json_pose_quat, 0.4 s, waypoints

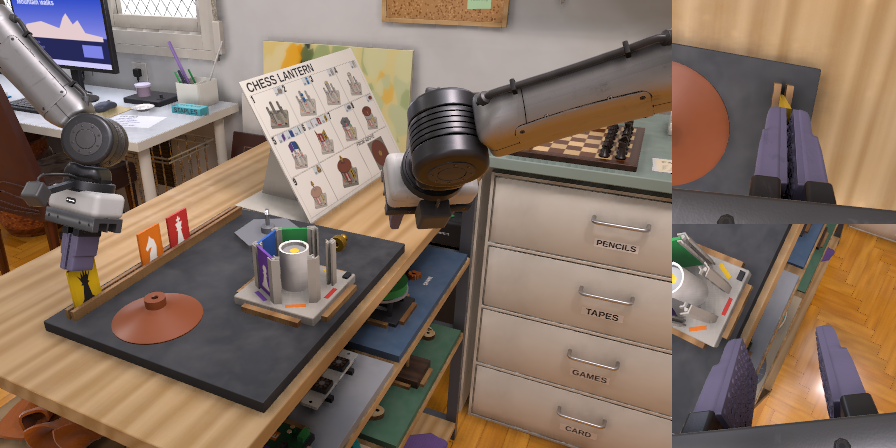R 302 -69 208, 50 46 -74, 68 -73 0, 44. L 80 352 99, -41 -7 -91, -17 98 0, 3. Base. Camera -287 -407 513, 71 56 -43, 61 -79 -2
{"right": {"position": [0.302, -0.069, 0.208], "rotation": [0.133, -0.867, -0.340, -0.338], "gripper": 0.044}, "left": {"position": [0.080, 0.352, 0.099], "rotation": [0.214, 0.085, -0.973, 0.020], "gripper": 0.003}, "base": [0.000, 0.000, 0.000]}

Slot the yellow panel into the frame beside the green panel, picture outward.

{"left": {"position": [0.091, 0.344, 0.147], "rotation": [0.217, 0.102, -0.971, 0.024], "gripper": 0.000}}
